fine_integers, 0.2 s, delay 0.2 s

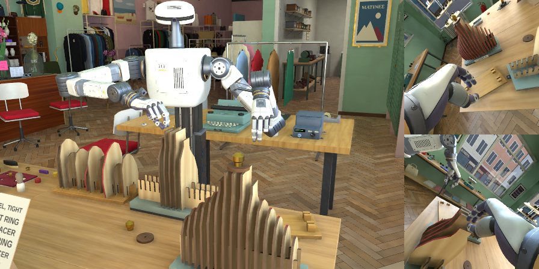R 504 101 331, 10 49 -87, 24 84 50, 4, tips 15 42 123, 22 60 125, 3 63 125, -10 40 67, -22 39 60. L 440 440 293, 0 0 -100, -98 -17 0, 23, tips 15 -28 124, 23 -66 126, 6 -66 125, -10 -40 66, -21 -39 59. Base. Camera 1703 600 637, -93 -27 -26, -28 96 -1
50418,10113,33087,3979,29736,7980,392,1478,4249,12292,2236,5961,12513,328,6321,12491,-980,4018,6652,-2166,3924,5986,44010,43952,29272,24048,-20188,4,2268,1476,-2797,12450,2340,-6559,12568,608,-6570,12506,-1000,-4018,6587,-2135,-3931,5914,0,0,0

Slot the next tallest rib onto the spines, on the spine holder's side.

50387,10288,36012,4147,30277,6099,980,1481,3515,12397,2336,5881,12514,641,5961,12520,-982,4020,6661,-2128,3945,5918,44009,43964,29264,24047,-20186,3,2286,1484,-2700,12456,2274,-6573,12565,611,-6576,12503,-1048,-3981,6672,-2109,-3931,5897,0,2,2
